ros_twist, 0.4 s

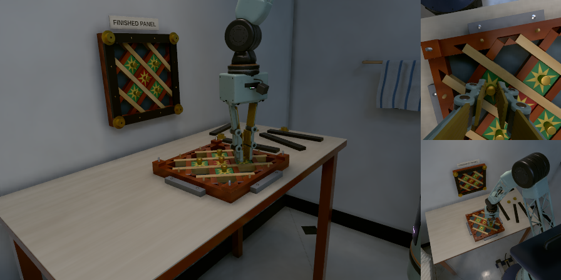R 587 171 54, 0 0 -100, 31 95 0, 21. Base. Camera 92 876 359, 64 -71 -29, -75 -66 -3

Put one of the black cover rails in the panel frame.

twist: {linear: {x: -0.001, y: -0.002, z: 0.032}, angular: {x: 0.00, y: 0.00, z: 0.00}}
gripper: {position: 0.028}
cmd_vel: {linear: {x: 0.000, y: 0.000}, angular: {z: 0.000}}
